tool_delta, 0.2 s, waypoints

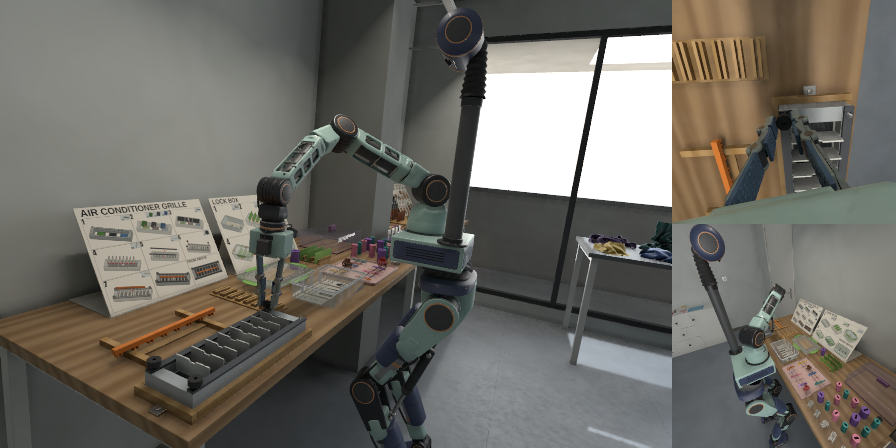R -147 373 921, -1 100 0, 96 1 -28, 23. Base. Camera 1211, 1 17 98, 100 -8 0

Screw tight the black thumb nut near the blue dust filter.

R498500500499499559477 B500500500
